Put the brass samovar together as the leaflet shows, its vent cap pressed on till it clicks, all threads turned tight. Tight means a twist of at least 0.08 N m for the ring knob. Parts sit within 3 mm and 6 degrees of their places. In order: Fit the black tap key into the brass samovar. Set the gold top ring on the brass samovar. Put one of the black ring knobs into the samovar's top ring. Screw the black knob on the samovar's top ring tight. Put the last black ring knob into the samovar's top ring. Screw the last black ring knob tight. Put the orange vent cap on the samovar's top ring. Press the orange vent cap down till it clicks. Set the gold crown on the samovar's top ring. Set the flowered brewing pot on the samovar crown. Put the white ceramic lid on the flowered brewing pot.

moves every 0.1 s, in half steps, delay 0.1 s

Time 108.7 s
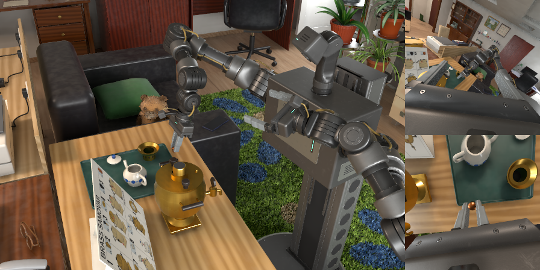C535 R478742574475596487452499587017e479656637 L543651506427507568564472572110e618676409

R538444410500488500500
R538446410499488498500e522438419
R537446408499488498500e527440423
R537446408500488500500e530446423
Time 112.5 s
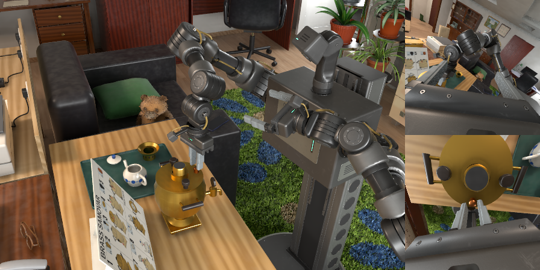C535 R500719521500600500433500574024e490637581 L543651506427507568564472572110e618676409

R500502500498500501476
hold
hold
hold
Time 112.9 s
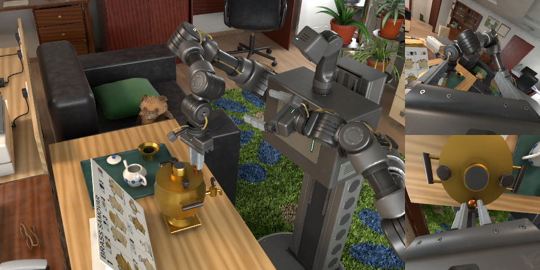C535 R500719521500600500433500574010e490637582 L543651506427507568564472572110e618676409

hold
hold
R500504500
R500510500
R500516500
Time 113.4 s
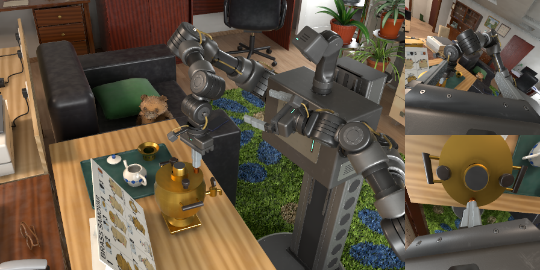C535 R500719521500600500433500574000e490637582 L543651506427507568564472572110e618676409

R501518502
R501518502
R500524500502500499500
R498528501
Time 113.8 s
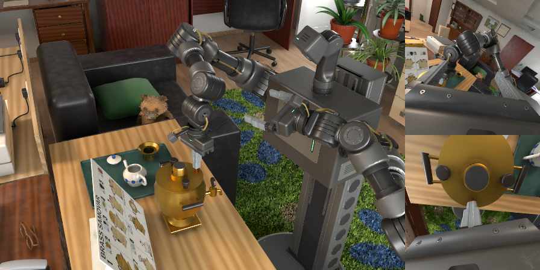C535 R500720521499600499433500575000e489638582 L543651506427507568564473572110e618676409

R498528501
hold
hold
R498504501
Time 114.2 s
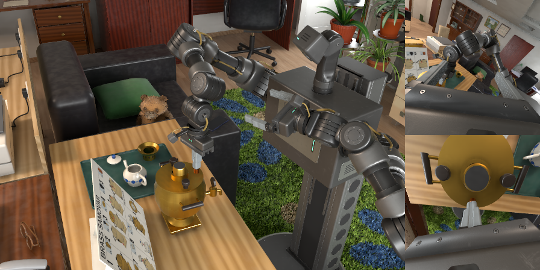C535 R500721521499600499433500575000e489638581 L544651506427507568564473572110e618676409

R496482505e516474511
R489466518498502501500e519458533
R481462539493504508540e516452558
R467482567488508514540e497470590
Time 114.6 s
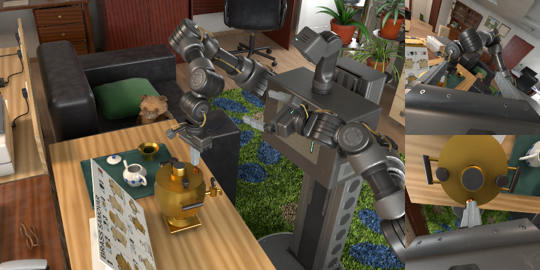C535 R498717523499600499434500575000e491634584 L543652505427507568564472572110e618676409

R451502586481512519540e482488613
R440520594480516520540e474506623
R440528594480516520540
R446532595487516517540
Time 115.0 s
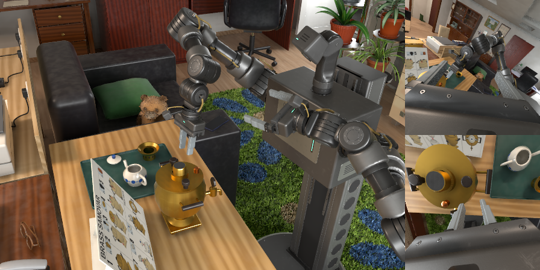C535 R487718543484598486442502581049e487633610 L543651506427507568564472572110e618676409

R449534595492516513540
R449538595499518508540
R448544598502518503532e493534585
R448546598504518502500e498536578
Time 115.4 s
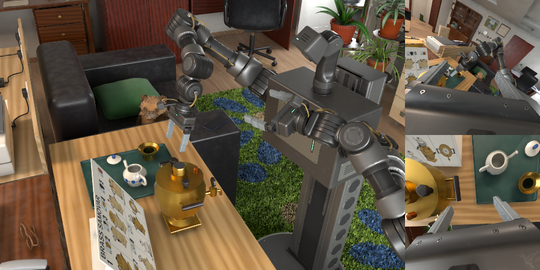C535 R478724559476596485450501587100e484639625 L543651506427507568564472572110e619676409

R449548595504516502500e500540577
R450550594504516502500
R449550592504516502500
R451554591506518501500
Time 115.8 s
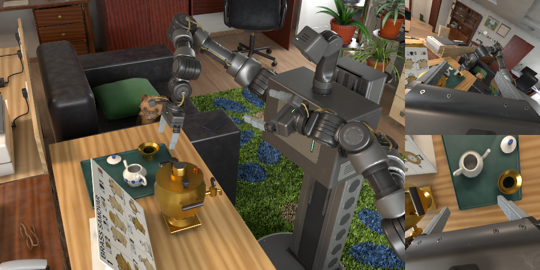C535 R468733579474596490460499592110e483649641 L543651506427507568564472572110e619676409

R449556590504518499500
R449560585502516499500
R451564581498516501500e518556569
R451570571495516504500
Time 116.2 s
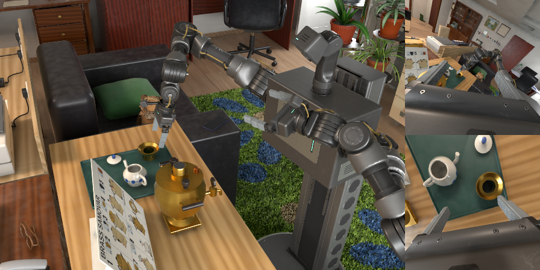C535 R458744597474597495471497596110e484661656 L543651506427507568564472572110e619676409

R454572559494514505500
R464566539e509554533
R476552518498504504500e502542516
R488530504e499524506
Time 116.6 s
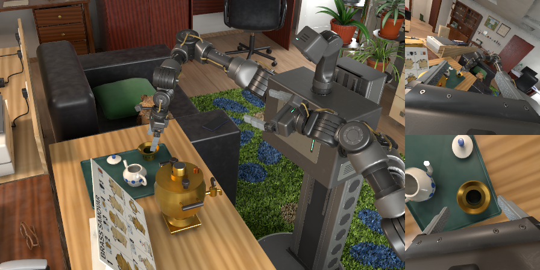C535 R450758608472596494479500598110e488673666 L543651506427507568564472572110e618676409

Re501510504
R500502500
hold
hold
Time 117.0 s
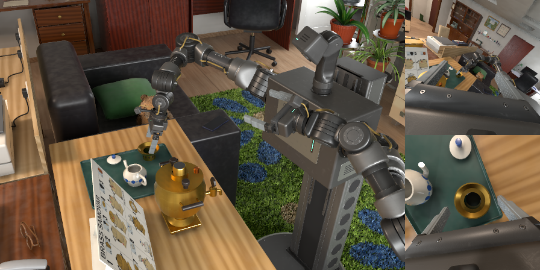C535 R449760608471595494480500598110e487677666 L543651506427507568564472572110e618676409

R493522498
R489540496
R488546497e490522490
R489538498
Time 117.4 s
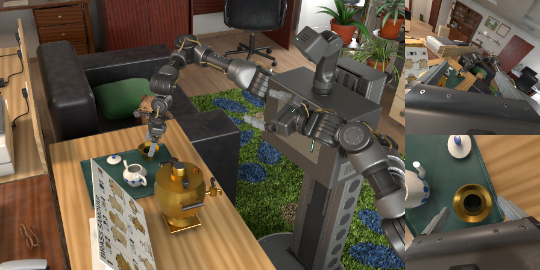C535 R448765607471596494480500598110e486678665 L543651506427507568564472572110e618676409

R494524499
hold
hold
R499500498500500500468
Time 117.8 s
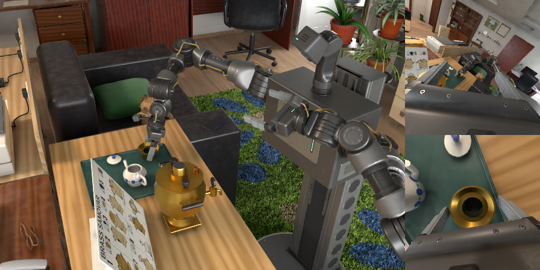C535 R447769607471595494480500598110e485681664 L543651506427507568564472572110e618676409

hold
hold
hold
hold
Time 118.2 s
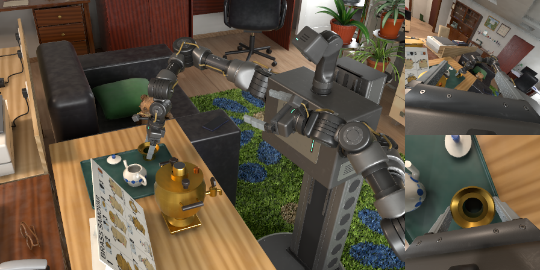C535 R446768607471596494480500598089e485681664 L543651506427507568564472572110e618676409

hold
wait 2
R500474500
R502442496500498500500
R508414487500492500500
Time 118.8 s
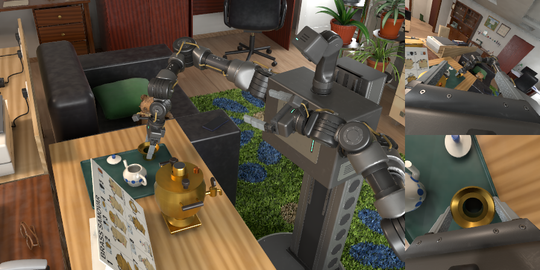C535 R446765607471595494480500598089e486680665 L543651506427507568564472572110e618676409

R512400476500488500500
R516398461500484500500
R521404447500482500500e497432472
R527410435500482500500e496416458
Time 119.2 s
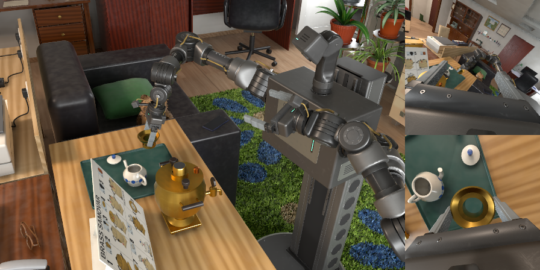C535 R449746601471595491471500596089e486671663 L543651506427507568564472572110e618676409

R530416430502482499500e499404448
R536424424502480499500e498414444
R535430419500480500500e499426441
R535438417500482500500e499434438
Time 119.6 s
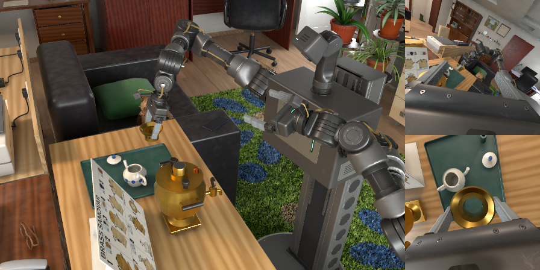C535 R454730589473595488460500592089e486657655 L543651506427507568564472572110e618676409

R537440413500482500500e509422431
R541444410500482500500e513424430
R541446407500482500500e514434428
R541450405499482498500e512444426
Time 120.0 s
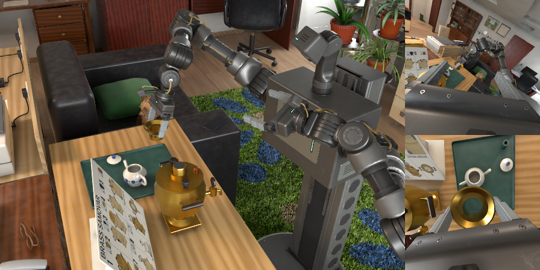C535 R461718572474595486449499586089e486644641 L543651506427507568564472572110e618676409

R540454406499482498500
R541458405500480500500
R543460403498480501500
R545464402498482501500
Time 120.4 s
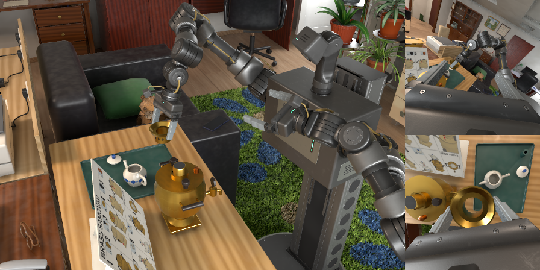C535 R469708552476596482438499579089e488634625 L543651506427507568564472572110e618676409

R543466401500482500500e524464418
R543472401500482500500e527466415
R543478401500482500500e525474417
R541492407497484500500e522486422
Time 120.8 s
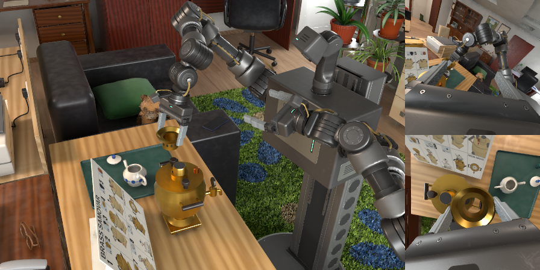C535 R478701532479596479429499570089e492628608 L543651506427507568564472572110e618676409

R536506421499488498500
R524520448500492500500
R511526472
R503520490
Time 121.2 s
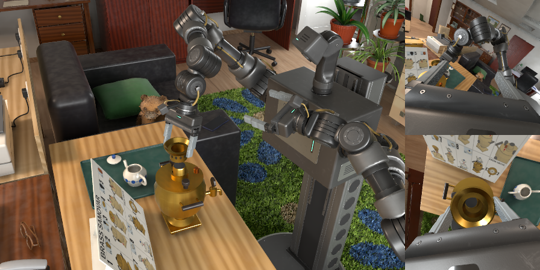C535 R485701516481596478423499563089e495627593 L543651506427507568564472572110e618676409

R502510499
hold
hold
hold
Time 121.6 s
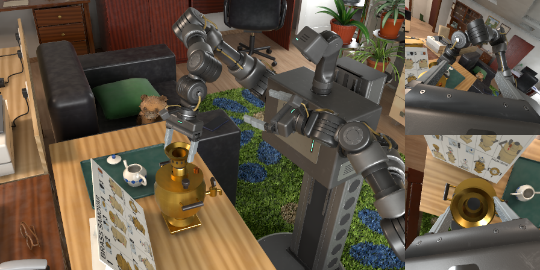C535 R485704515481596477422499563089e494628592 L543651506427507568564472572110e618676409

R501512502498500501500
R501522502
R501526502
R501526502
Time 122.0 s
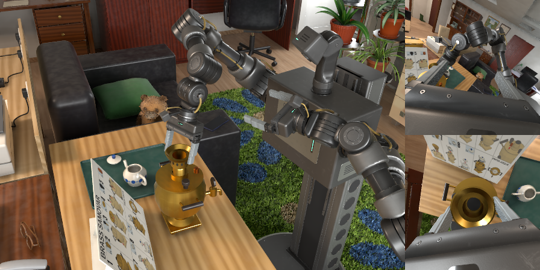C535 R485706515480595477422499563089e493629592 L543651506427507568564472572110e618676409

R501530502
R500532500
R500528500
R501522502
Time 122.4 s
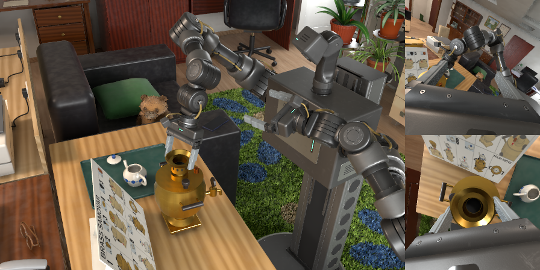C535 R485712515480595477422499563089e491632591 L543651506427507568564472572110e618676409

hold
hold
R500504500500500500517
hold
hold
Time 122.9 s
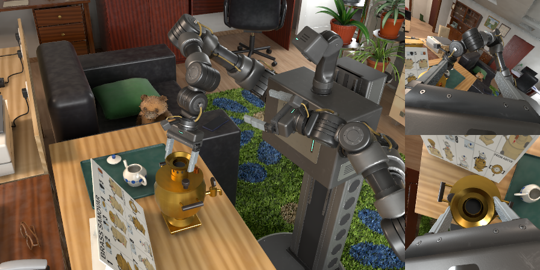C535 R486713515480595477422500563089e490633590 L543651506427507568564472572110e618676409

hold
R501498502
R506474508
R511446514500502500500
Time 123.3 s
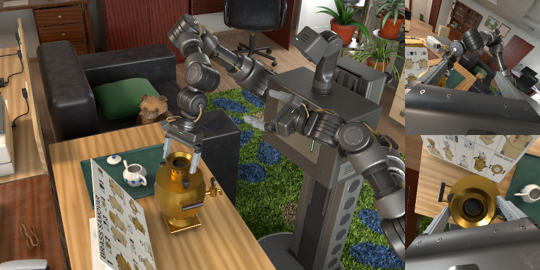C535 R485714515480595477422500563106e490633590 L543651506427507568564472572110e618676409

R507426527500510497500e532452533
R500422537501520494500
R482436546501530494500
R464458549498536494505
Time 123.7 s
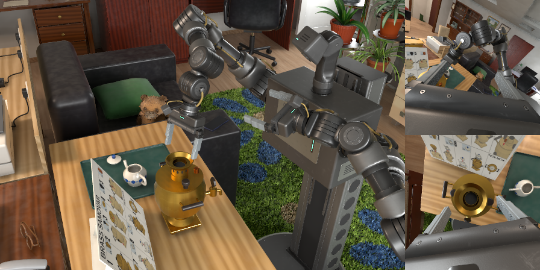C535 R487700520481596478427501568106e495626596 L543651506427507568564472572110e618676409

R449484552496538495500
R442500553495538496500
R442516550495538496500e491508542
R443526547493538498500e497502540
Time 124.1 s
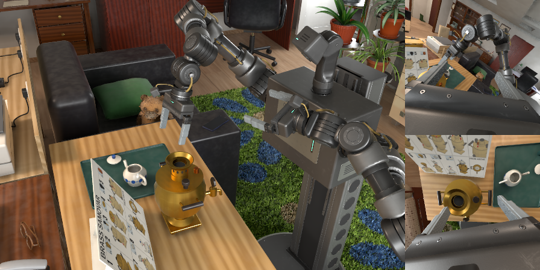C535 R478695530479596481446505584110e494625605 L543651506427507568564472572110e619676409

R445534543493538498500e493506538
R448540541493538498500e484516532
R450546540493538498500
R451552538493538498500
